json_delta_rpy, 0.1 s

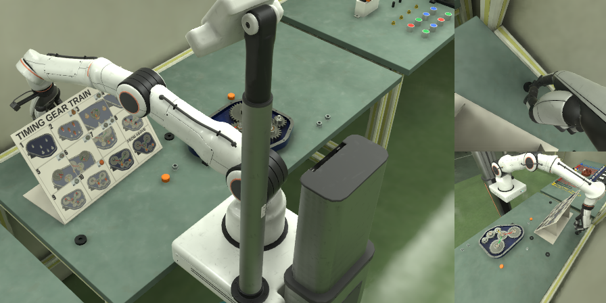R 794 83 68, -47 -20 -86, 88 -3 -47, 0, tips 46 111 134, 41 157 172, 8 57 91, -14 54 83, -31 53 77. Base. Camera -576 793 1322, 50 -54 -67, -73 -68 0

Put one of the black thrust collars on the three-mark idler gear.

{"arm": {"position": {"x": 0.8, "y": -9.5, "z": 0.1}, "rotation": {"roll": 0.3, "pitch": 0.0, "yaw": -0.3}}}
